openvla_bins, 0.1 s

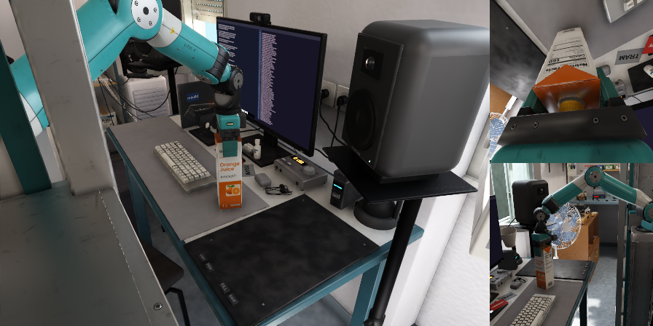R -46 -47 895, 0 87 49, -17 -49 86, 66. Camera 594, 0 -87 -49

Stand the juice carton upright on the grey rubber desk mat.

128 128 128 128 128 128 238
